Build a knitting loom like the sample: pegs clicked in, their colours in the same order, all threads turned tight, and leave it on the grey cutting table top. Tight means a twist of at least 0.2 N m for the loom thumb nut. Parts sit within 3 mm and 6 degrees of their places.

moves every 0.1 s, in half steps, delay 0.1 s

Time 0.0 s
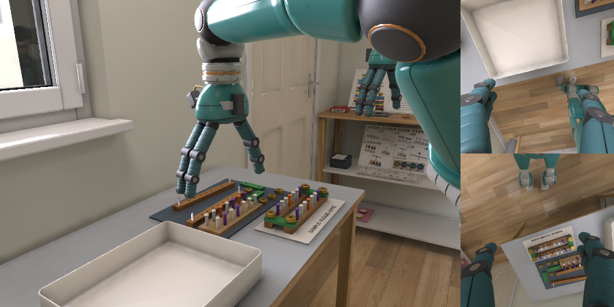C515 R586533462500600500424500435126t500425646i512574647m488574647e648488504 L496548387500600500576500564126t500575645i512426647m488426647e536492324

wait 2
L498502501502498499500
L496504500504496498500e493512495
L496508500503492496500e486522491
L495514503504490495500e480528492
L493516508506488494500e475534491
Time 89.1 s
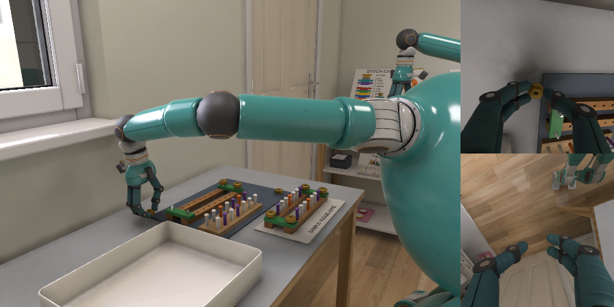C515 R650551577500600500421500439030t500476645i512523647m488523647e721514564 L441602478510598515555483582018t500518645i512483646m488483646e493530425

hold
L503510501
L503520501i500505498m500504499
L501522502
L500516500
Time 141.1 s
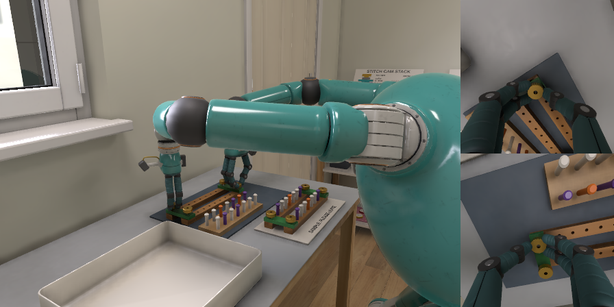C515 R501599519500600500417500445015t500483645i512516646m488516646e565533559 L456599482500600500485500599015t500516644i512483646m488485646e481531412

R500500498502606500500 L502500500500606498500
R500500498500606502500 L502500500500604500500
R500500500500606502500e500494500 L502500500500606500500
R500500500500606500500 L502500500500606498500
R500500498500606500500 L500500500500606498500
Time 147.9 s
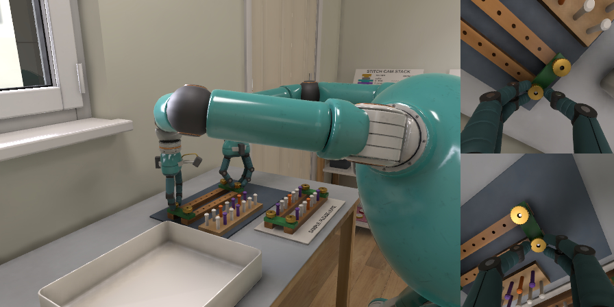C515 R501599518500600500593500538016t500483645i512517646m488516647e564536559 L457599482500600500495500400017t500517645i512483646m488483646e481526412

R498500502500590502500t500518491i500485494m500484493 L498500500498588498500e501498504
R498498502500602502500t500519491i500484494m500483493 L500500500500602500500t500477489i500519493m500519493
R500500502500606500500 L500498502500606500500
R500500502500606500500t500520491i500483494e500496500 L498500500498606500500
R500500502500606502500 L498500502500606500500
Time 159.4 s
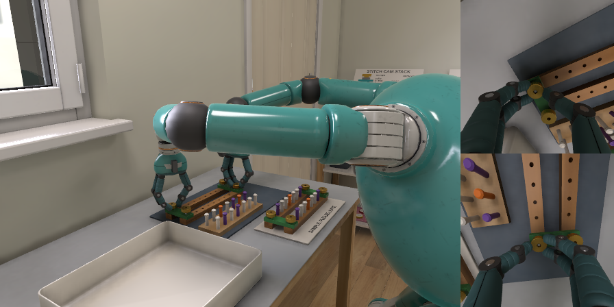C515 R501600518500600500422500563015t500484645i512517646m488515646e564532559 L457600482500600500590500544014t500515645i512482646m488486646e480533412

R500500500500520500500 L500498498500518500500e500494500
R500500500500530500500 L500500500500530500500
R500500500500528500500 L500500500500530500500
R500500500500522500500 L500500498500522500500
Lt500480491m500510496
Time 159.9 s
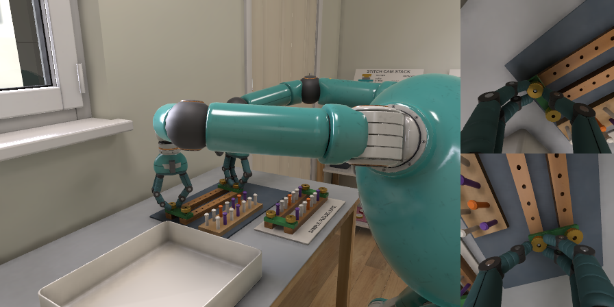C515 R501600518500600500436500577015t500484645i512517646m488515646e564532559 L456600482500600500597500526013t500515645i512481647m488489645e480532411

L502498500500504498500t500483492i500520492m500505498
Lt500487495i500517494m500501500
L500500502500500500500
R500500500500504500500
Lt500488495
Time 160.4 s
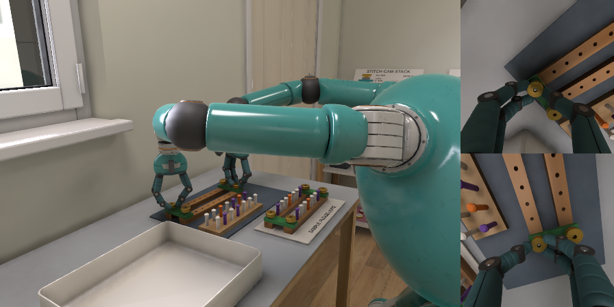C515 R501600518500600500437500578015t500484645i512517646m488515646e564532559 L457600482500600500597500524014t500515645i512480647m488488645e480532412

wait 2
Li500517494m500501499
hold
L502500502t500489495
Lt500488495
Lt500487494i500518493m500503499
Lt500485493i500521492m500505498
Lt500482492i500522491m500506498
Lt500491496i500512496m500503499
Lt500501500i500501500m500499500
L500498500t500502500i500499500m500498500
Lt500503500i500498500m500497500
L500498500500484500500t500504500i500497500m500496500
L500500500500458500500t500506500i500496499m500493500
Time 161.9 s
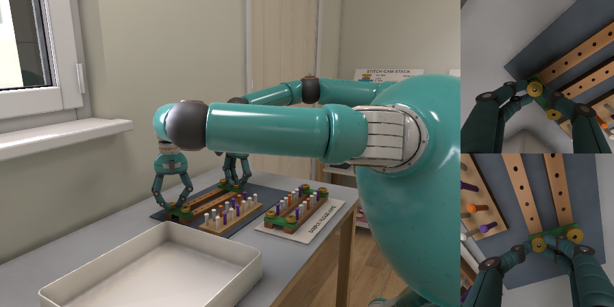C515 R501600518500600500438500578015t500484645i512517646m488515646e564532559 L457599482500600500597500526019t500517645i512477647m488485645e480532412

L500500500500450500500t500506500m500493501
L500500500500460500500
R500500502 L498500500500476500500t500502501i500500501m500497501
Li500503501
L500500500500498500500i500504500
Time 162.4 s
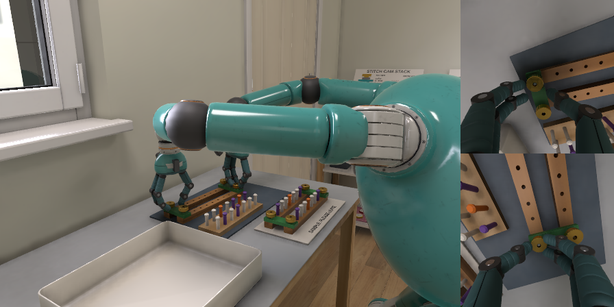C515 R501600518500600500438500578015t500484645i512517646m488515646e564532559 L457599482500600500583500556031t500524645i512473647m488478646e480532412

hold
hold
hold
L493500507m500499500
L489500515
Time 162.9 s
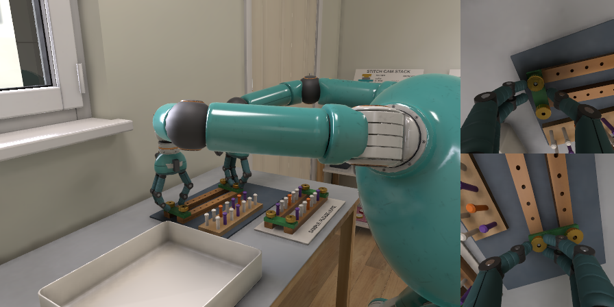C515 R501600518500600500438500578015t500484645i512517646m488515646e564532559 L456599482500600500583500556029t500524646i512477647m488478646e480532412

L491500514
Rm500485494 L494502509
hold
L498500502
hold
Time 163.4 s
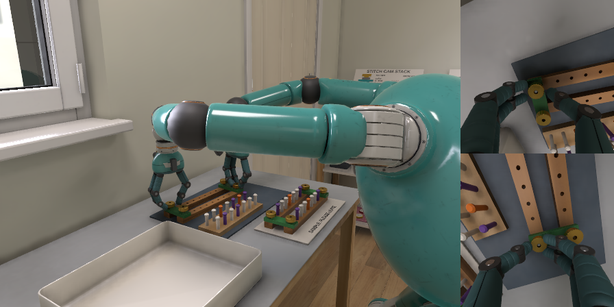C515 R501600518500600500438500578015t500484645i512517646m488515646e564532559 L455600485500600500583500556030t500524646i512477647m488477646e481533415

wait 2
L498500502t500494500i500505500m500508500
L496500503500498500500m500510500
L498500502t500494500i500505500m500505500
Lt500499500i500505500m500499500
Li500505500m500499500
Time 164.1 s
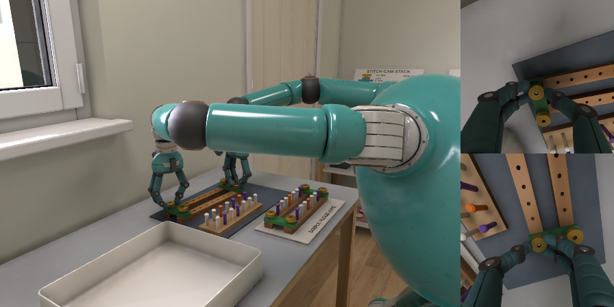C515 R501600518500600500438500578015t500484645i512517646m488515646e564532559 L454600485500600500582500557020t500519646i512482647m488482647e481533416

Lt500493497i500504498m500507498
L500500500500508500500t500482493i500510496m500515495
L500500500500518500500t500480491i500512495m500517494
L500500500500530500500t500482492m500514494
L500500500500536500500t500483493m500513495
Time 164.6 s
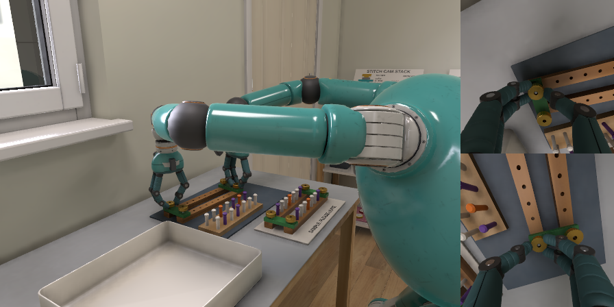C515 R501600518500600500438500578015t500484645i512517646m488515646e564532559 L454600485500600500587500549016t500517645i512483646m488484646e481533416

L500498500500532500500
L502498500500522500500t500482492i500515494m500513495e500490502
Lt500480491i500517493m500515494
L500500500500504500500t500479490i500519493m500516494
Lm500515494
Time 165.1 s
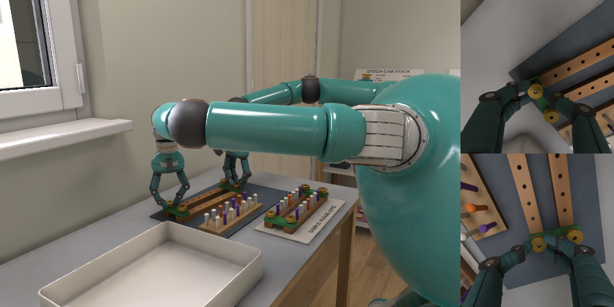C515 R502600518500600500438500578015t500484645i512517646m488515646e565532559 L454600485500600500595500530015t500516645i512482646m488485646e481532416

hold
hold
L500498500500516500500t500480491i500518493m500514495
L500498498500532500500
L502500498500530500500
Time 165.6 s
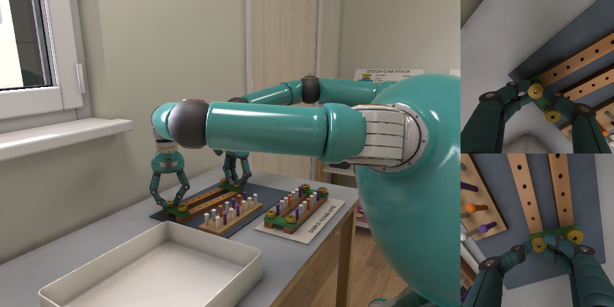C515 R502600518500600500438500578015t500484645i512517646m488515646e565532559 L454600485500600500598500519015t500516645i512482647m488486646e481533416

L502500500500520500500
L500500502500510500500t500482492i500520492m500508497
Lt500484493i500519493m500506498
Li500518493m500505498
Lt500485494m500504498
Lt500486494
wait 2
Rt500511496i500491497m500493498 Lt500493497i500510497m500502499
R500500500500500500500t500499500i500499500m500499500 Lt500499500i500501500m500500501
Rt500499500i500501500m500501500 Lt500502500i500499500m500499500
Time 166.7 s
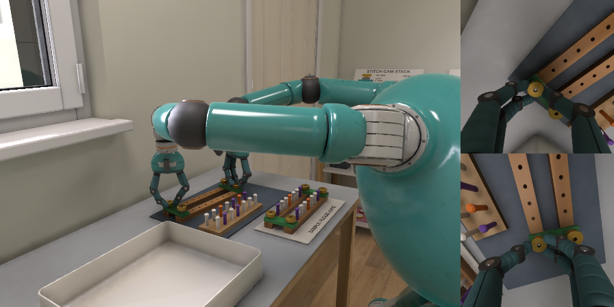C515 R502600518500600500438500578017t500483645i512518646m488516647e565532559 L454600485500600500600500510015t500516645i512479647m488488646e481533416

R500496500t500498500i500503500m500502500 L500496500t500503500i500498500m500497500
R500480500500500498500t500497500i500504500m500504500 L502478500t500504500i500497500m500496500
R498462500500494500500t500495500i500504500m500506500 L502458500500494500500t500506500i500495499m500491500
R495464503500472500500e499478496 L503460495500470500500i500496499m500491500
R493476507500448500500t500497500e497488496 L507476493500444500500i500500499
R491488506500432498500e497500496 L507490493500428500500t500502500i500502500m500497501
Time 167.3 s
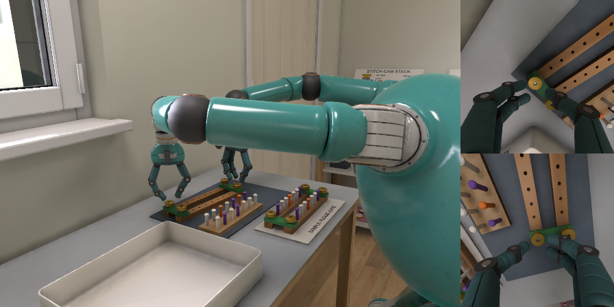C515 R501593519500600500427500568028t500477645i512523647m488522647e565528559 L455592484500600500597500525029t500523645i512474646m488479646e481529414

R493494506500424500500t500499500e498502498 L505496495500420500500i500503500
R495498503500418500500e498504498 L504498497500416500500
R495498505500418500500 L503498495500414500500
R493498506500418500500 L503496495500414500500
R493500506500420500500e497500496 L505500495500416500500
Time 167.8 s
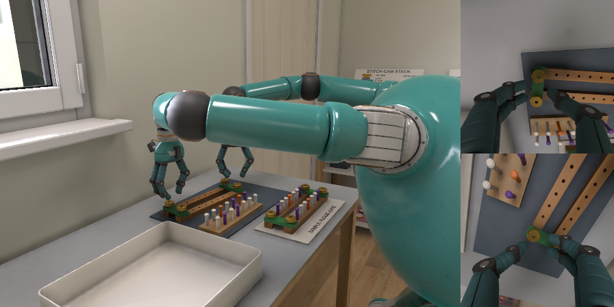C515 R499592520500600500400500501030t500476645i512523647m488523647e564530558 L456591483500600500551500586030t500524645i512477646m488477647e481528413

R493502506500420498500 L505500497500416502500
R493502506500418500500 L505500495500414502500
R495504505500418500500 L507502494500414500500
R493498507500420500500 L507500494500416500500e501488496
R493500506500420500500 L507500494500416500500
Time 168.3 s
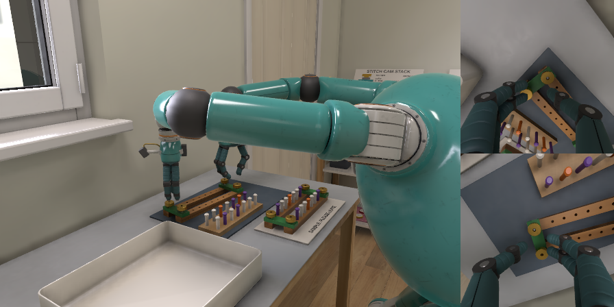C515 R497592522500600500428500431030t500476645i512523647m488523647e563531558 L458591482500600500474500596030t500524645i512477646m488477647e481526411

R493500506500418500500e495496495 L505500495500414500500
R491500506500418500500 L505500495500414500500
R491500506500420500500 L505500495500416502500
R493502507500420498500 L507502494500416502500
R493500507500418500500 L507502494500416500500
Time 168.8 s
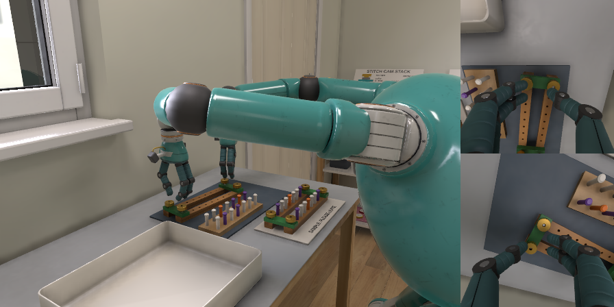C515 R495592524500600500496500400030t500476645i512523647m488523647e563532557 L459591480500600500412500548030t500524645i512477646m488477647e481524409

R493502506500418500500 L507500493500416500500
R493502506502420500500e497496495 L505500493500414500500e505488495
R493500506500420500500 L505500495502414502500
R493500506500418500500 L505500495500416502500
R493502506500418500500 L507502494500416500500
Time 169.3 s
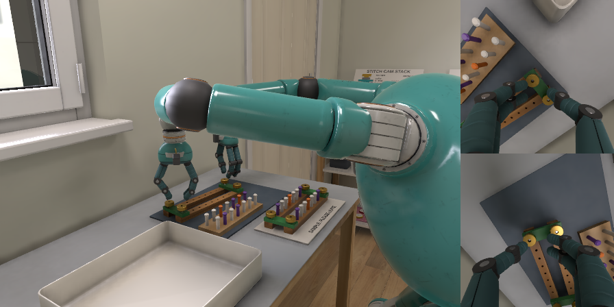C515 R493592525500600500567500426030t500476645i512523647m488523647e562533556 L461591479500600500405500469030t500524645i512477646m488477647e482522408

R493500506500420500500 L507502494500416500500
R493500507500420500500 L505500495500414500500
R493500506500420500500e495494495 L505500495500416500500
R493500506500430500500 L505500495500424500500e503488495
R495500505500444500500 L505500495500436502500
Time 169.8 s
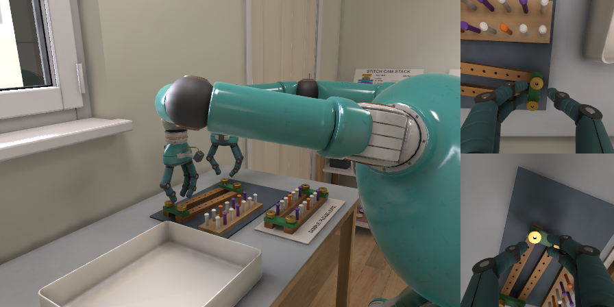C515 R491592527500600500600500492030t500476645i512523647m488523647e561533555 L463592477500600499456500410030t500524645i512477646m488477647e482521406

R496502503500464500500 L504500497500456502500
R498500500500482500500 L502500500500476500500
R500500500500492500500 L500500500502488500500
R500500500500496500500
L500500500500498500500
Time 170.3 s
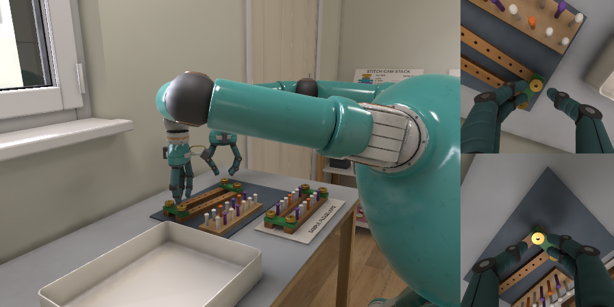C515 R490592527500600500599500517030t500476645i512523647m488523647e561534555 L463592477500600500484500401030t500524645i512477646m488477647e482520405

hold
L500500500
hold
hold
R498518502 L500518500
R498532502 L500534500
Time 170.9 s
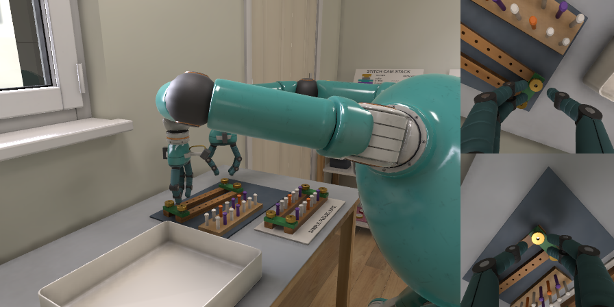C515 R490594528500600500599500517030t500476645i512523647m488523647e561534555 L463593477500600500485500401030t500524645i512477646m488477647e482521406

R498532502 L500534500
R498518502 L500522500
R500510500 L500510500
R500504500 L500504500
R500502500 L500502500
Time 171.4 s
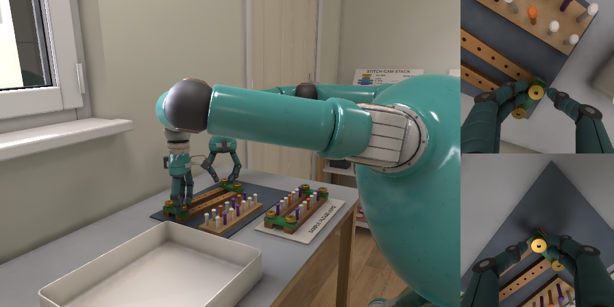C515 R490599528500600500599500517030t500476645i512523647m488523647e561537555 L463598477500600500485500401030t500524645i512477646m488477647e482523406

hold
hold
Rt500504500i500496500m500496500 L500500498t500496500i500503500m500505500
R500498502i500495500m500495500 Li500504500
R500498502500498500500t500504500i500495500m500495500 Lt500496500i500504500m500506500
Rt500504500i500495500m500495500 Lt500496500i500504500m500506499
